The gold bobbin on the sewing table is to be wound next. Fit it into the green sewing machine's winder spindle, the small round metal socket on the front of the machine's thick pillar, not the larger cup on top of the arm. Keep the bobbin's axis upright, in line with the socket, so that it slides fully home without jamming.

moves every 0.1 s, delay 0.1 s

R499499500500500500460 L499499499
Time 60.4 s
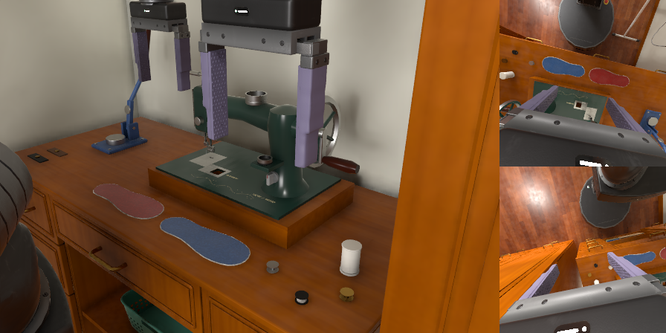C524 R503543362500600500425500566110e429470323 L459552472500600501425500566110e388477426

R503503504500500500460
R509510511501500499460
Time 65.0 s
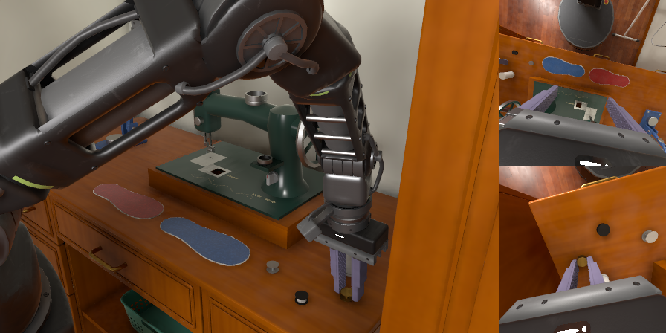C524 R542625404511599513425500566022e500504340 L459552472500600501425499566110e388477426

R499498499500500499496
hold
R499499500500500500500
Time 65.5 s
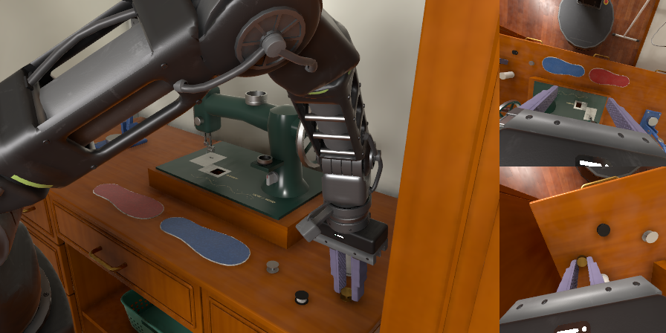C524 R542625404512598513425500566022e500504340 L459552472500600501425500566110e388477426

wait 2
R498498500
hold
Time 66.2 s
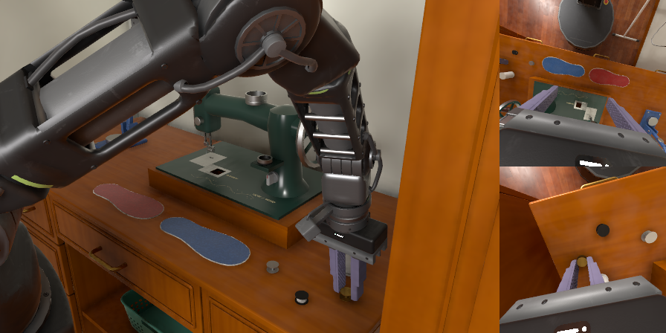C524 R542625404512598513425500566022e500504340 L459552472500600501425500566110e388477426

R497482500 L488499505
R494472502 L482499508
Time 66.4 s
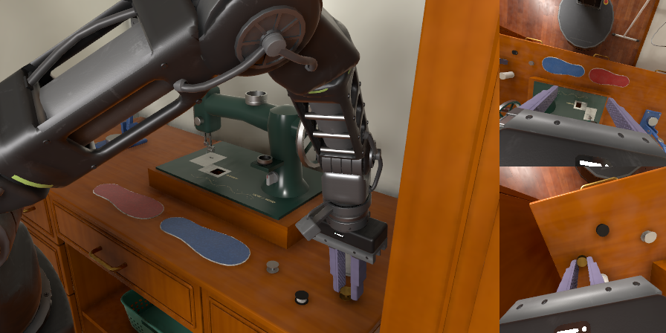C524 R542624404512598513425500566022e499503340 L458552473500600501425499566110e387477426

R490465506e489485493 L480499509
R485460511 L483499508
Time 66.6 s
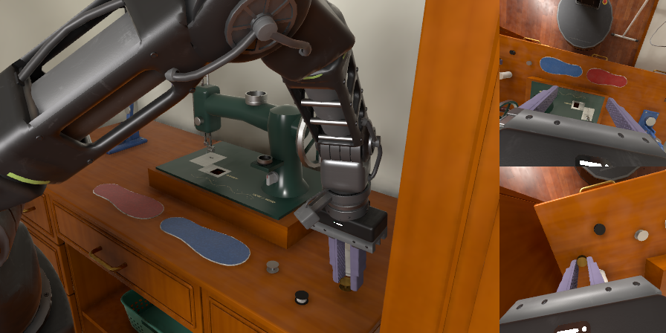C524 R541618405512598513425500566022e497500339 L455552474500600501425500566110e385476427

R480459513 L488499505
R475460517 L493500503
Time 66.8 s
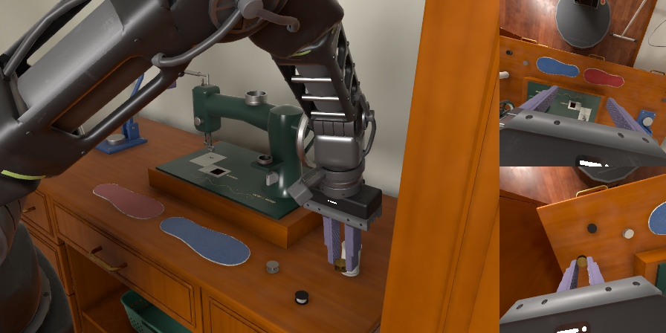C524 R537607408512598513425500566022e492493337 L451552477500600500425500566110e381475427

R473462520
R472466524
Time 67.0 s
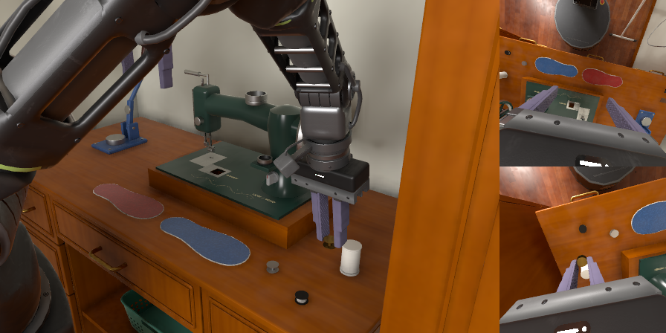C524 R532598412512598513425500566022e488489338 L450552477500600500425500566110e381475427

R471468527
R472471530
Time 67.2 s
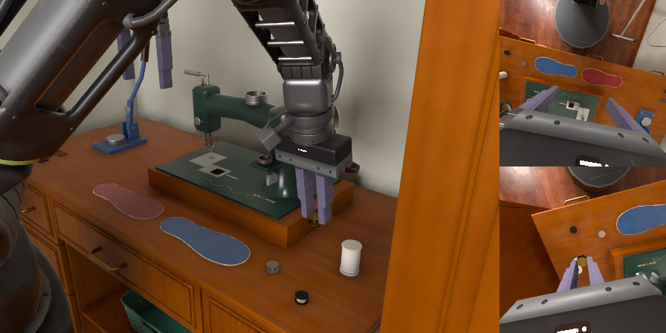C524 R527593416512598513425500566022e486488338 L450552477500600500425500566110e381475428

R473474534
R476477537
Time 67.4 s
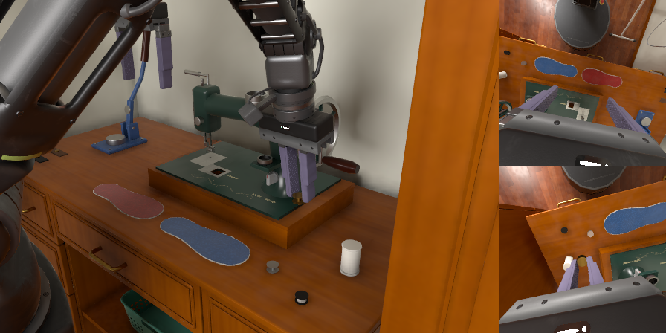C524 R520585424512598513425500566021e484486343 L450552477500600501425499566110e381475427

R479480539e505508523
R482483542e507512528
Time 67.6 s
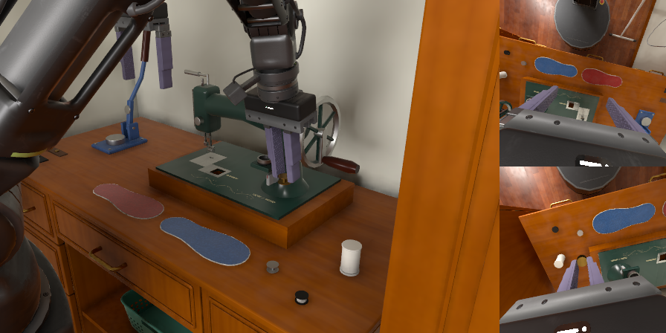C524 R516581431512599513425500566021e484487345 L450552477500600501425499566110e381475427

R485486545e506514533
R488490547
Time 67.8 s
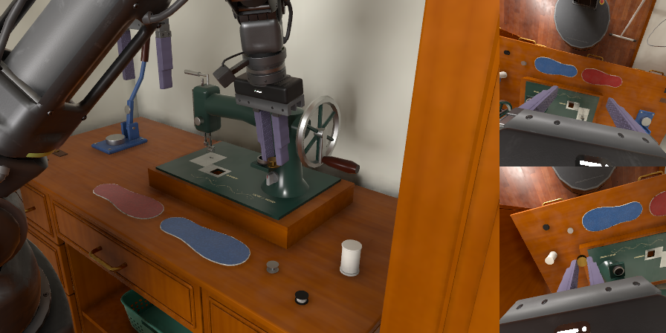C524 R512578440511599512425500566021e486489351 L450552477500600501425499566110e381475427

R493494547
R497498544
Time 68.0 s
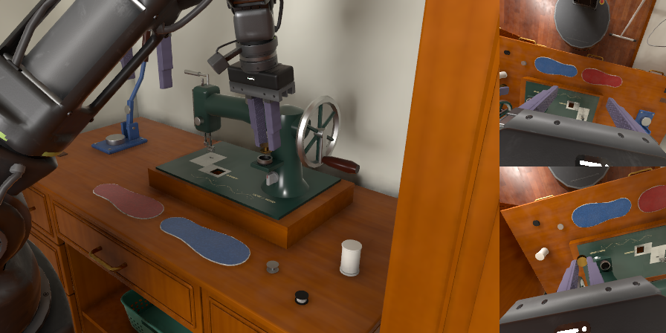C524 R509575451511599512425500566021e487493360 L450552477500600501425500566110e381475427

R499501538
R501505530
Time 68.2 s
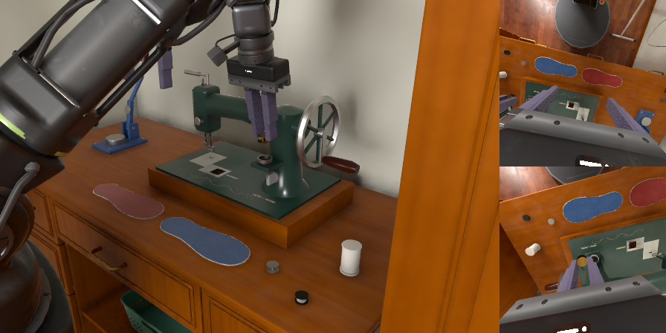C524 R508575463511599512425500566021e486500373 L450552477500600501425500566110e381475427

R502507521
R502507511e496507512
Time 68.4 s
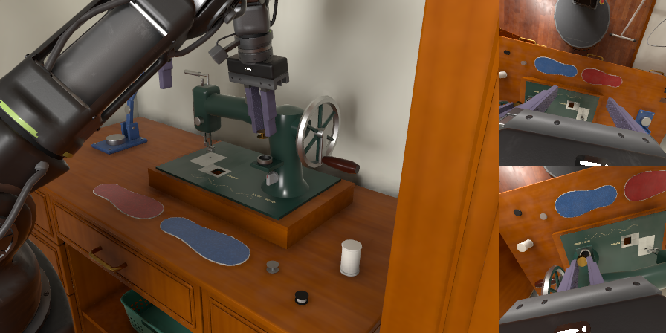C524 R509576468511599512425500566021e486502376 L449552477500600501425500566110e381475427

R501506504e496501506
R500502501
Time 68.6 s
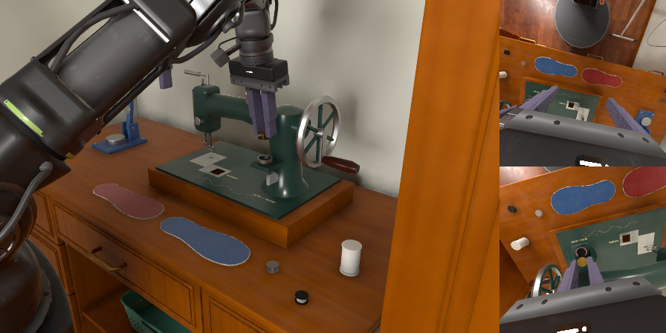C524 R509578471511599512425500566021e485504379 L449552477500600500425500566110e381475427

hold
hold
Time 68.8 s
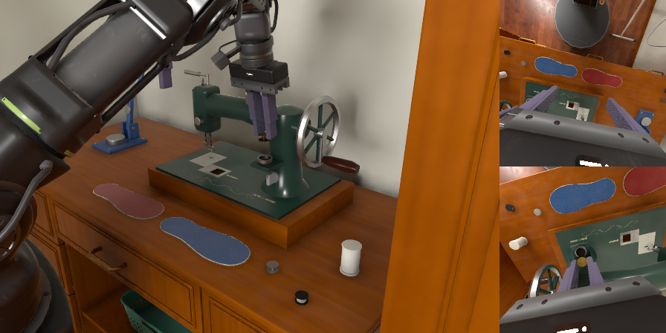C524 R509579471512599513425500566021e484504380 L449552477500600500425500566110e381475427

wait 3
L499498498
R500499498
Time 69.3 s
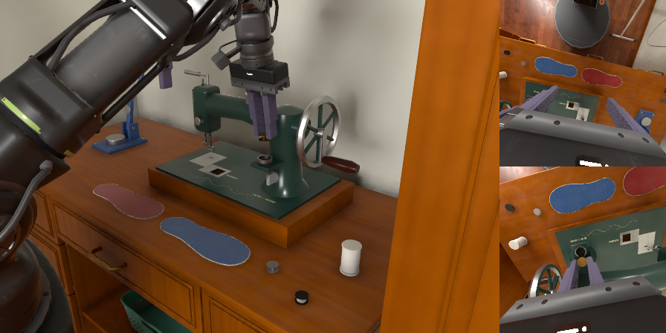C524 R509579471512598513425500566021e485504380 L449552477500600500425500566110e381475427

hold
hold
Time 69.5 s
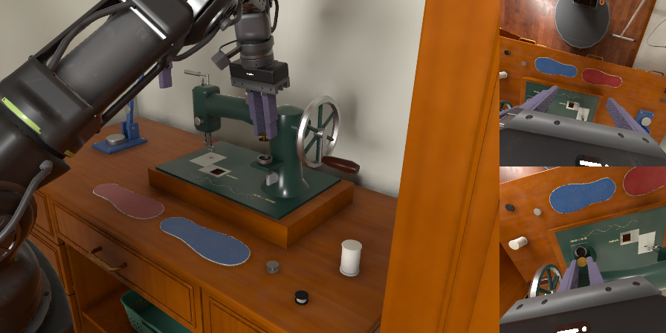C524 R510579471512598513425500566021e485504380 L449552477500600500425500566110e381475427

hold
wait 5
R499508499
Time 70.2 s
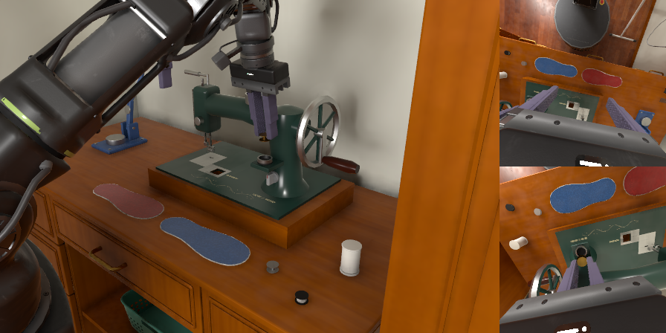C524 R510579471512598513425500566021e485504380 L449552477500600500425500566110e381475427

R500516498
R500517498
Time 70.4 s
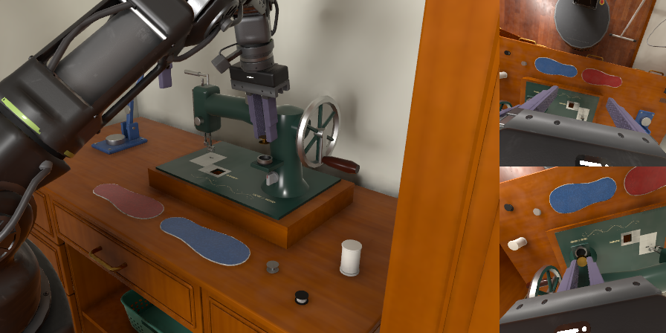C524 R510581471512599513425500566021e485504380 L449552477500600500425500566110e381475427

R499515499
R499511499
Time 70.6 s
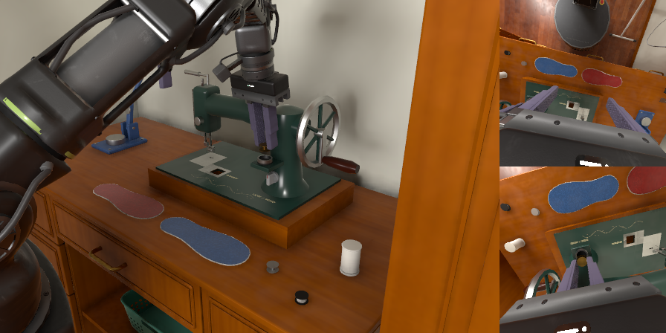C524 R510585471512599513425500566021e485505380 L449552477500600500425500566110e381475427

R500506499
hold
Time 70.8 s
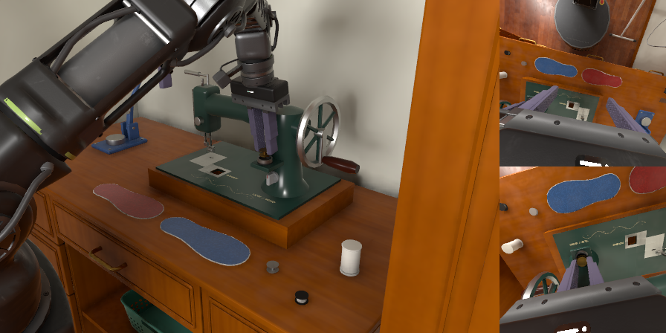C524 R510587471512598513425500566021e486506380 L449552477500600500425500566110e381475427

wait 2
R498500499
R499502499
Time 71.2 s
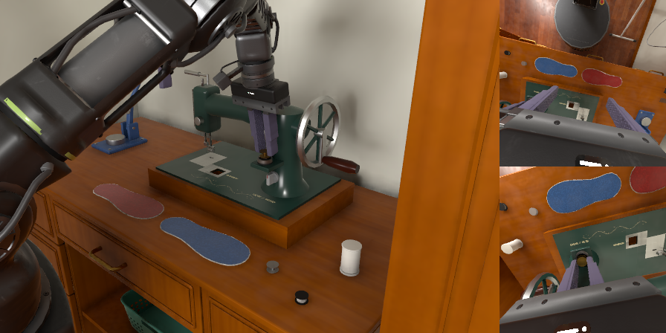C524 R510588471512598513425500566021e486506380 L449552477500600500425500566110e381475427

R499503499
R499503500
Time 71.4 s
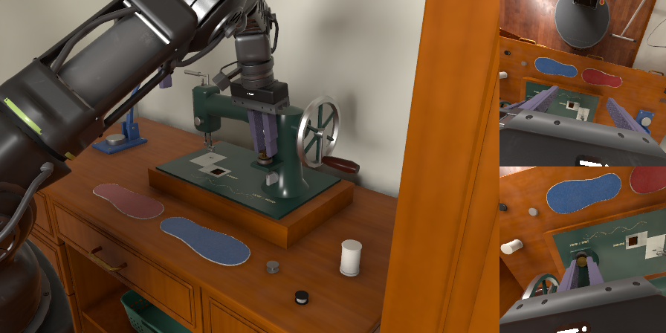C524 R510588471512598513425500566021e486506380 L449552477500600500425500566110e381475427

R499502500
R500502499
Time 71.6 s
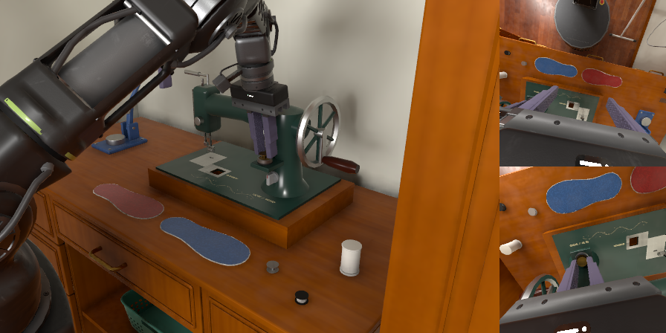C524 R510589471512599513425500566021e486506380 L449552477500600500425500566110e381475427

hold
hold
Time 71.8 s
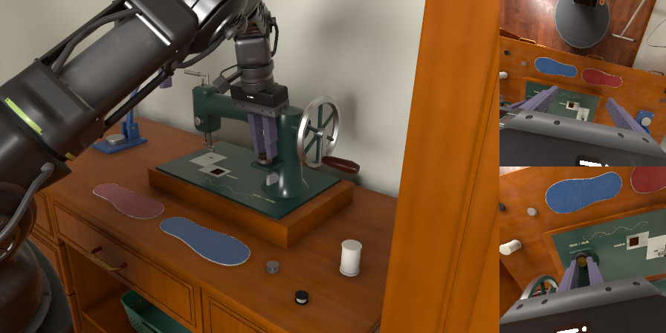C524 R510590471512598513425500566021e486506380 L449552477500600500425500566110e381475427

hold
R499499499500500500512
hold
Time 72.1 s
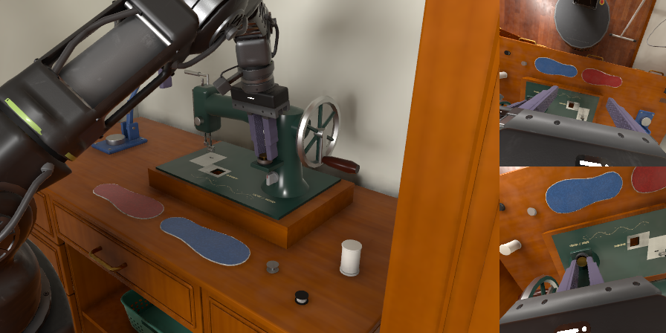C524 R510590471512598513425500566021e486506380 L449552477500600500425500566110e381475427

hold
hold
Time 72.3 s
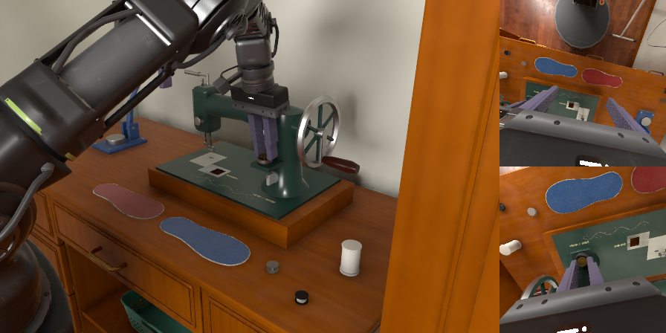C524 R510590471512599513425500566031e486506380 L449552477500600500425500566110e381475427

R499499500
hold
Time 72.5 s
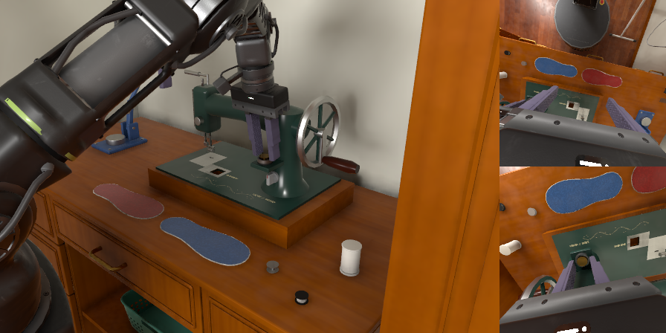C524 R510590471512599513425500566033e486506380 L449552477500600500425500566110e381475427

R499494499
R499485498
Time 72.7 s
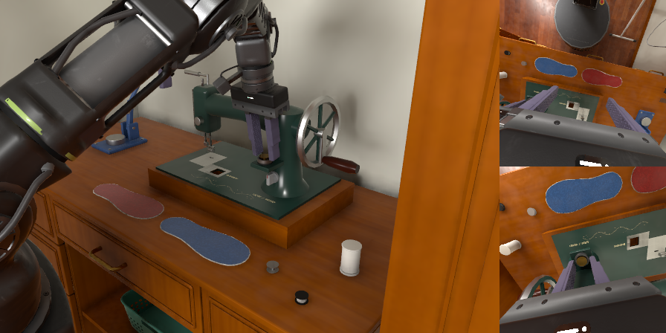C524 R510590471511599513425500566033e486506380 L449552477500600500425500566110e381475427

R496474496
R492465491
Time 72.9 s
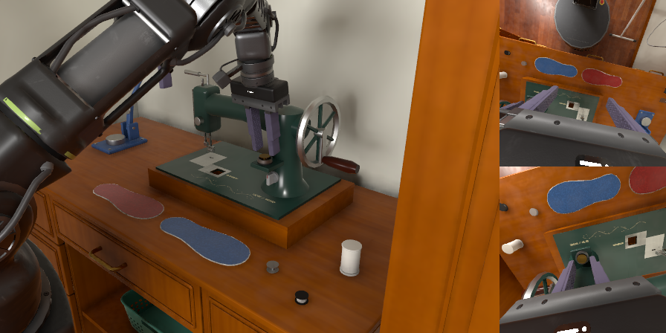C524 R509585470512598513425500566033e486505380 L449552477500600500425500566110e381475427

R487460484
R481460478
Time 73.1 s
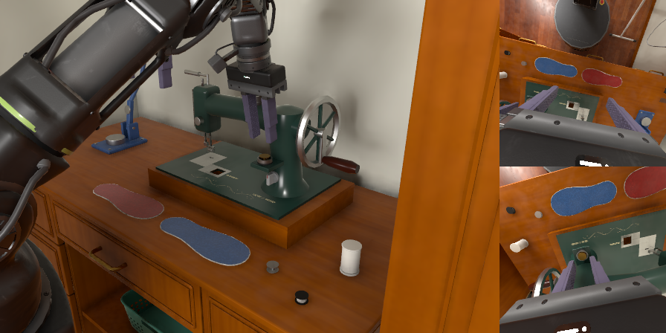C524 R506575467512598513425500566033e484499375 L449552477500600500425500566110e381475427

R480467478
R484479482e497487483
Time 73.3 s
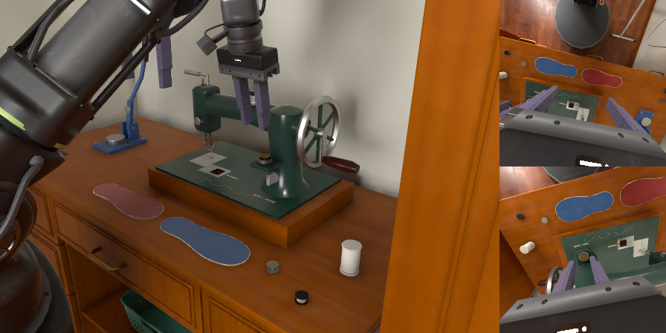C524 R503569463512598513425500566033e483495372 L449552477500600500425500566110e381475427

R491490489
R497496495
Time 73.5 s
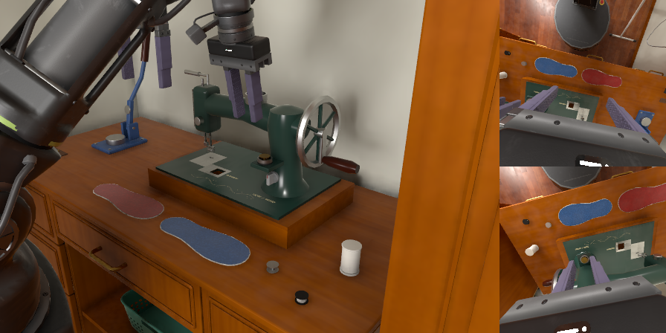C524 R500565460512598513425500566033e481492368 L449552477500600500425500566110e381475427

hold
hold
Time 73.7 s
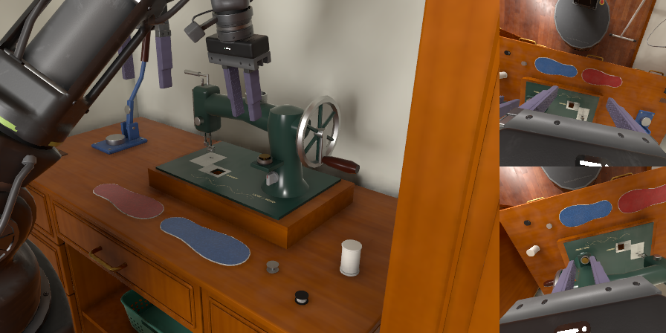C524 R500565459512598513425500566033e481491367 L449552477500600500425500566110e381475427

hold
hold
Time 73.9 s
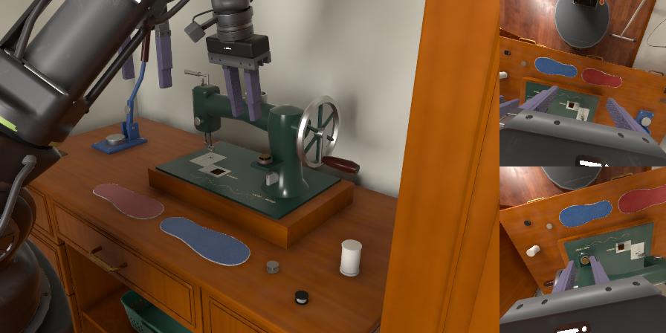C524 R500565459512598513425500566033e481491367 L449552477500600500425500566110e381475427

hold
hold
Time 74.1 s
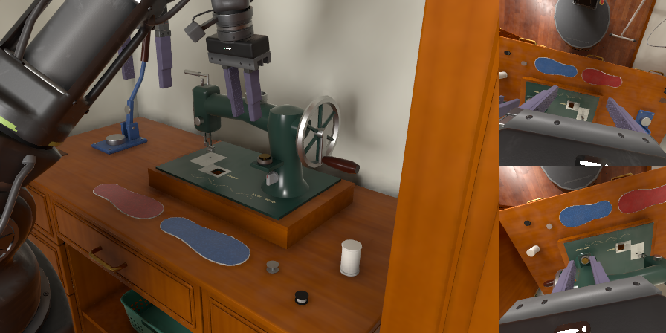C524 R500565459512599513425500566033e481491367 L449552477500600500425500566110e381475427

hold
hold
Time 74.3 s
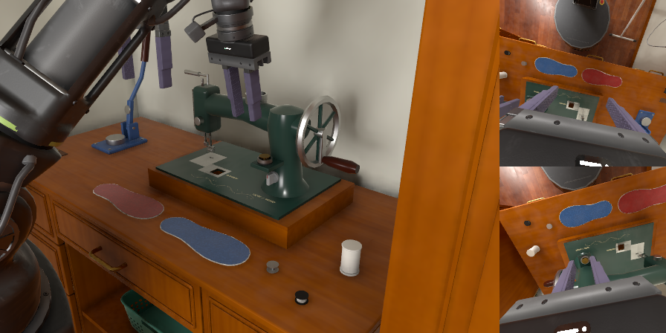C524 R500565459512599513425500566033e481491367 L449552477500600500425500566110e381475427

hold
hold
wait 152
done
